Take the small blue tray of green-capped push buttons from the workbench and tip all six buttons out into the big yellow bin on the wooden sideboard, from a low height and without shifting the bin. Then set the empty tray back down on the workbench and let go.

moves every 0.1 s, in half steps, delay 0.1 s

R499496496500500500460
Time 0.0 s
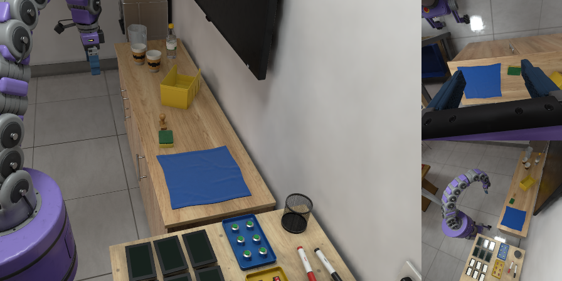C538 R408665552500600500463500593094e396579498

R513502486498496501460
R532514468495488504460
R551524447489482505460
R564528435487476506460
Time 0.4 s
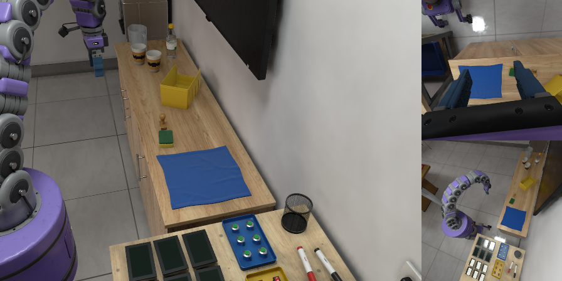C538 R414668546498600496455502590062e402579497

R571532429485474506460
R574534426485474506460
R575534428485474506500
R575532428485474506500
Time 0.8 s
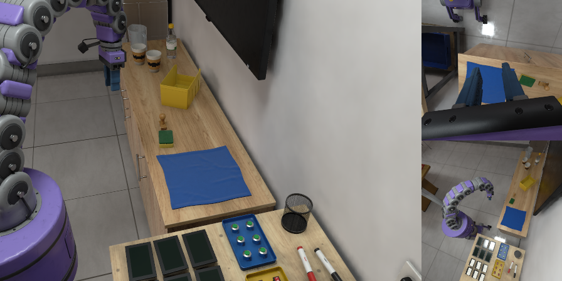C538 R432677529494598483437509577022e415583494

R575532428485474505500
R577532427485472505500
R575532428485472506500
R575534428485474506500
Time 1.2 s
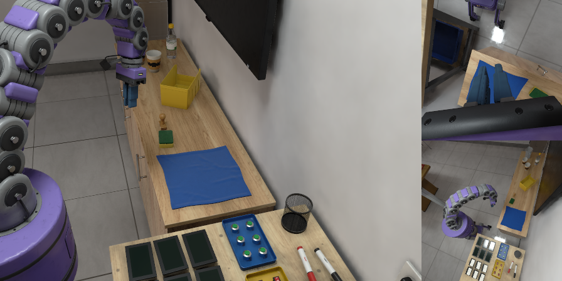C538 R449685514494596472422513561013e427588492

R577536427485474506500
R575534428485472505500
R574534426485472505500
R575532428485474506500
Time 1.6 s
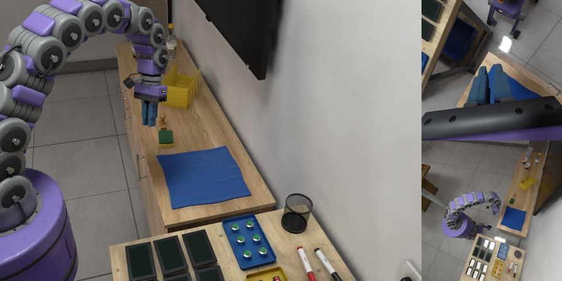C538 R464692501496592462412515545013e439595491

R577534427485474506500
R577536427485472505500
R575536428485472505500
R575534428485472505500
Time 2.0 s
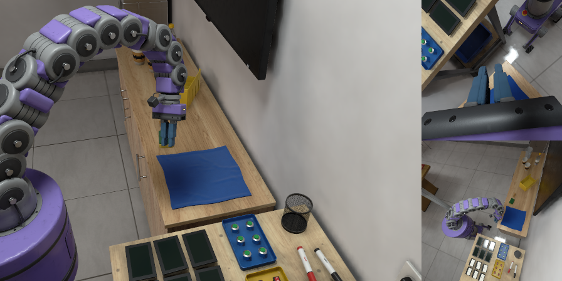C538 R481701486500587451404514525013e450604489

R575536428485472505500
R575536428487472506500
R575536428487472506500
R575536428485472505500
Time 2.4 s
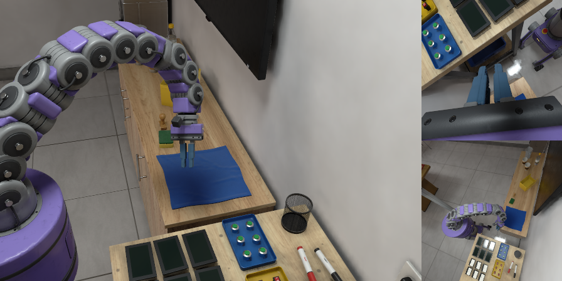C538 R497709471506581442401510504013e460614485

R573540429485472505500
R573542430487472504500
R569540430487474504500
R561540432487474504500
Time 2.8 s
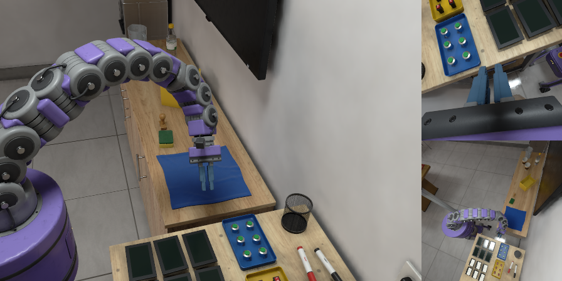C538 R513718456514575435402504483013e470625481

R550540442488476503500
R536536452492480502500
R520524467496488501500
R506508486498494499500
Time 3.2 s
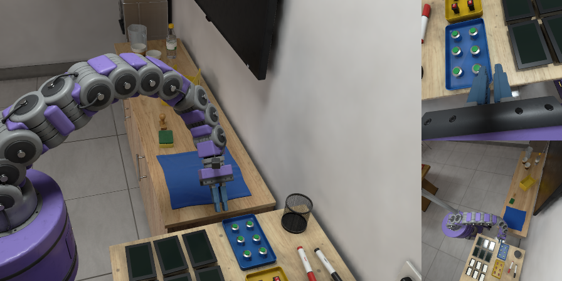C538 R521727445521571433405499470013e475633476

hold
hold
hold
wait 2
R498496494
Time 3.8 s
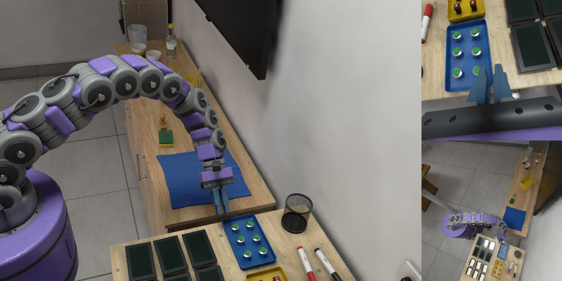C538 R521726445522570432405500469013e474634477

hold
hold
hold
R503504482
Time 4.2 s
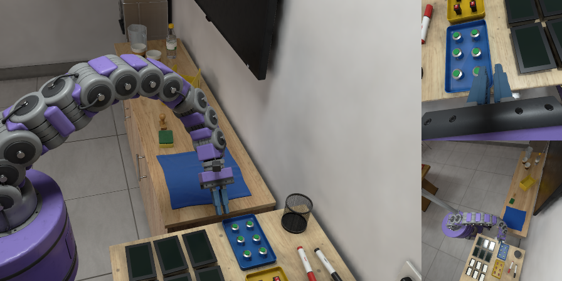C538 R521726445522570433405500469013e474633476

R509510466502502501500
R512516455502504501500
R513518452500504500500
R514520454
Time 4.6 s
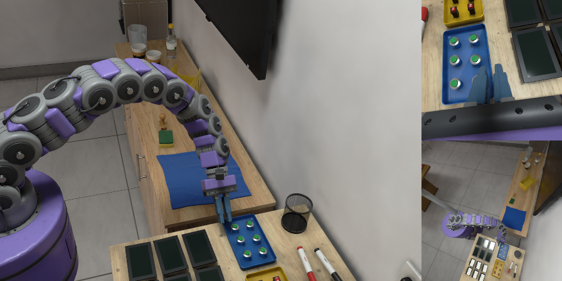C538 R524730437520571433404500471013e479636471

R512524457
R510524462
R506522469
R506518477
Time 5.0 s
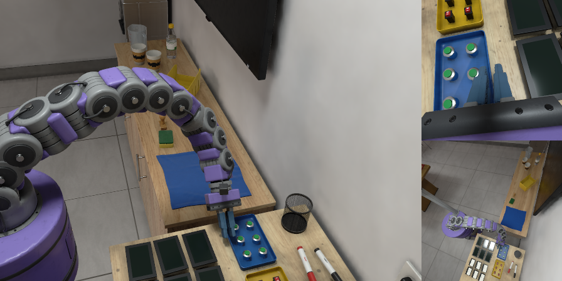C538 R526736429520571432404500471013e482641466

R503514482
R502514485
R502506491
R500500494
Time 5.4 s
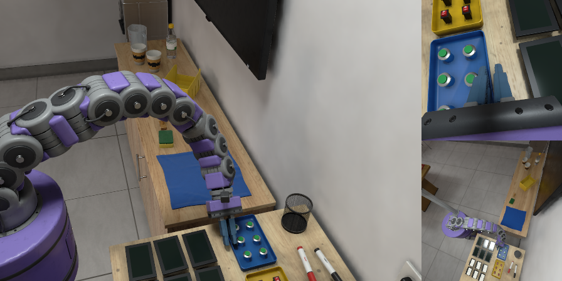C538 R527739426520571432404500471013e484643464

hold
R498498499
R498498499500500500487
hold
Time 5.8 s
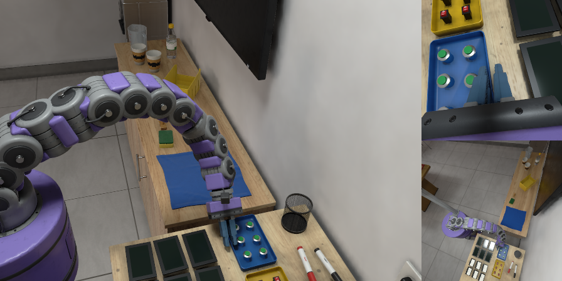C538 R527739426520571432404500471003e484643464

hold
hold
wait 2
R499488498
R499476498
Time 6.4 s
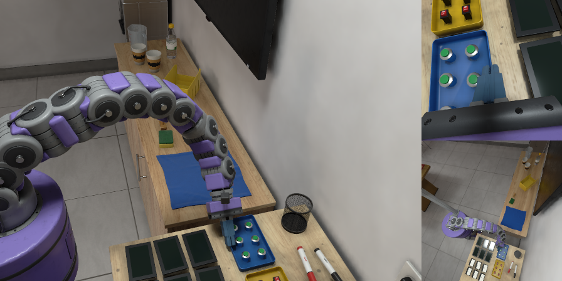C538 R527739426520571432404500471002e484643464

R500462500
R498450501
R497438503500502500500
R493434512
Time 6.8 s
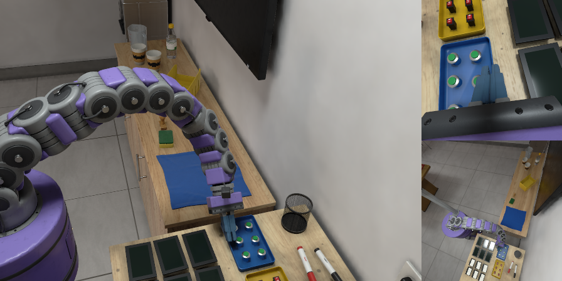C538 R527730426520571432404500471000e482634463

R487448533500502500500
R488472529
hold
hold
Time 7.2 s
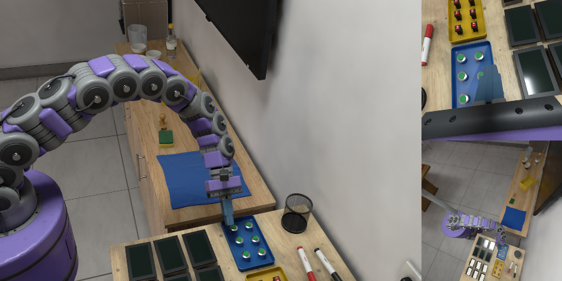C538 R525722432520571432404500472000e479629466

hold
R500514492500500500513
R500532485
R501544481
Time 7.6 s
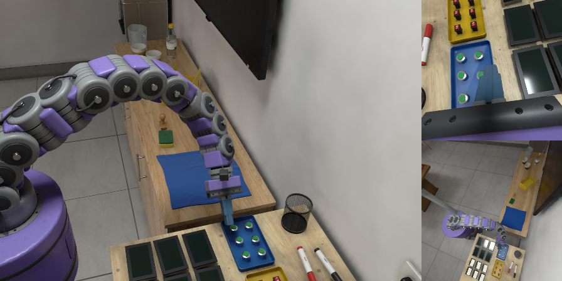C538 R525726430519571432404500472010e480632466

R501544481
R501542483
R501540483
R502530487
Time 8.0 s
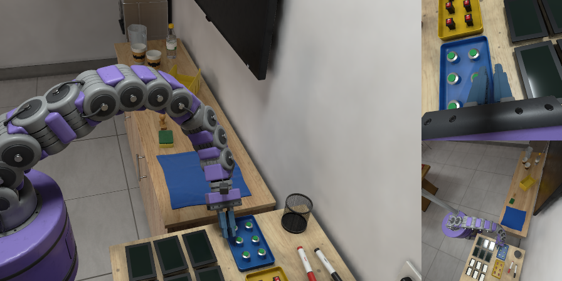C538 R526734427519571432404499472013e483640464

R502520491
R500512494
R498506494
R499502496
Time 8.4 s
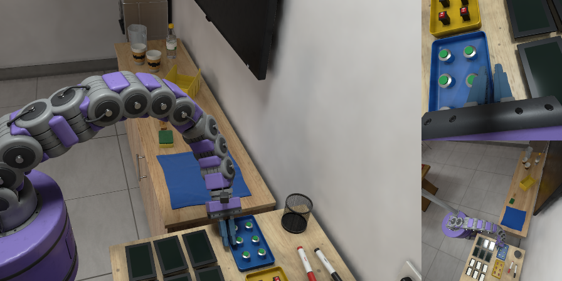C538 R526739426519571432404500472013e484643463

hold
R498498499500500500487
hold
hold
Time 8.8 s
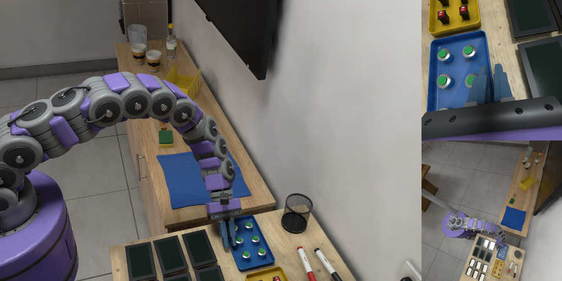C538 R526739426520571432404500472005e484643463

hold
hold
hold
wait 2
R499488496
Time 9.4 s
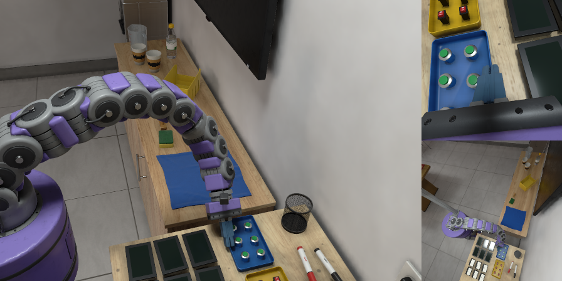C538 R526739426520571432404500472002e484643463

R499476496
R498462499
R498450501
R497436505499502498500
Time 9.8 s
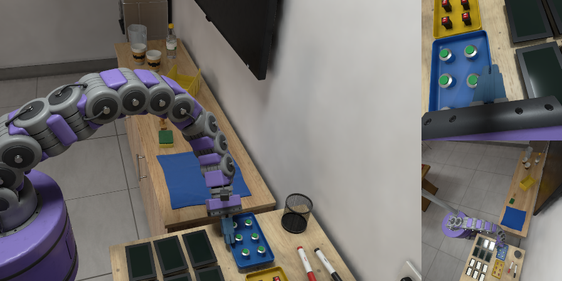C538 R526732426519571432404500472002e482637463

R493432512
R485442540500502500500
R475458570
R468478589499502498500
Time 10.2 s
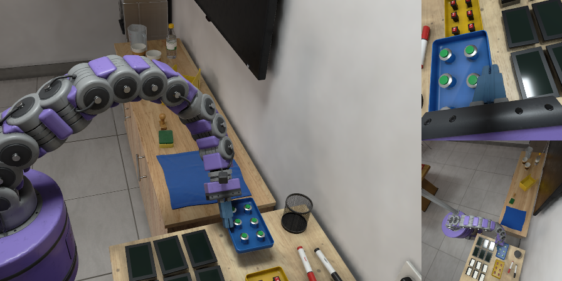C538 R523721434519571432404500473002e477628468

R462492597499504498500
R460498599
R462498597500502500500
R464496598
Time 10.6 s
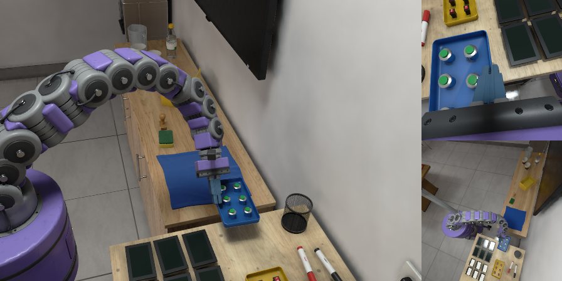C538 R515720455517571432403500475002e470630483

R461496595500502500500
R461498595
R463498594500502500500
R464498592502502499500
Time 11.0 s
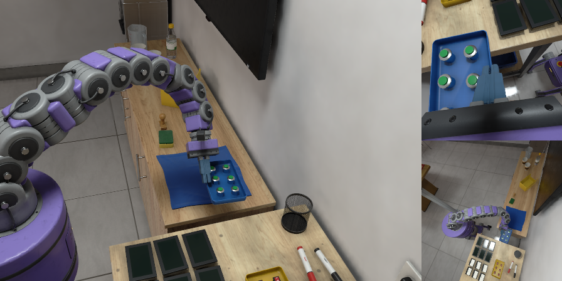C538 R506720479516571431403500477002e462634497

R465496587502504499500
R467498579
R472500569
R478496554
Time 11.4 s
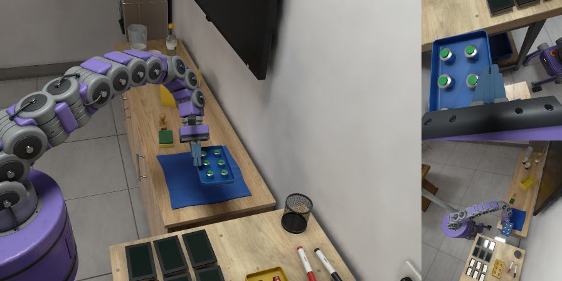C538 R500720495515571431402500478002e456639507

R481498541
R488498522499502498500
hold
hold
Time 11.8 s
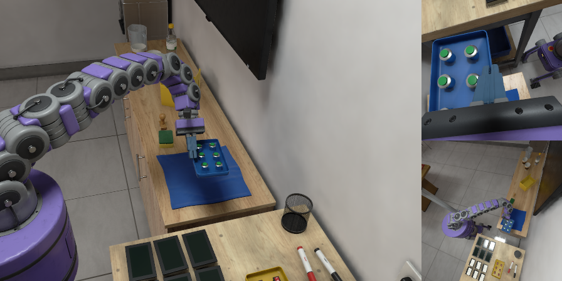C538 R497721501515570431402500479002e454643510

R501494498
hold
hold
R499494498
R501494498
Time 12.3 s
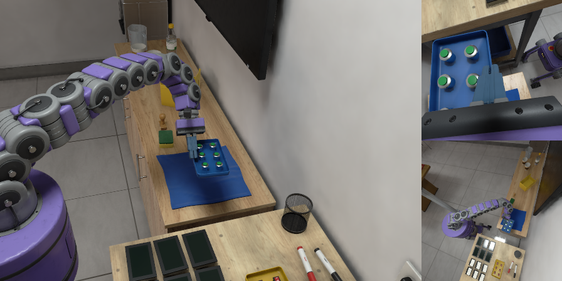C538 R497720501515571431402500479002e454643510

hold
R499496498
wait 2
B500504500
B501514500
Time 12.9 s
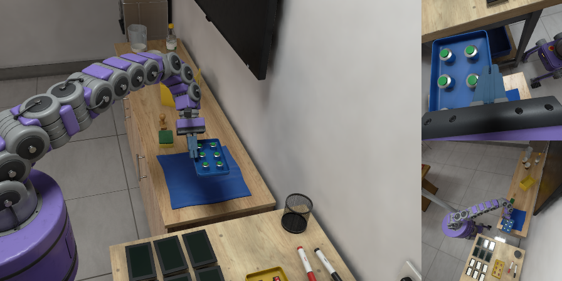C538 R497720501515571431402500479002e454643510

B502527500
B503541499
B503552499
B504559500
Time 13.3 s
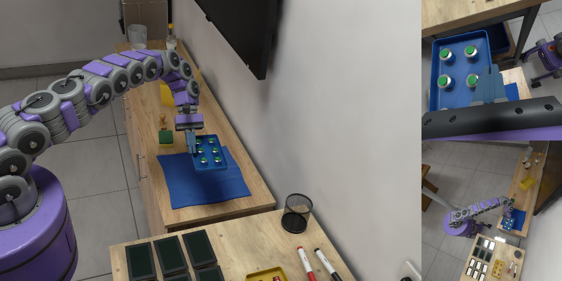C538 R494720512515571431402500479002e449644526

B504560500
B504557499
B503551499
B503541500
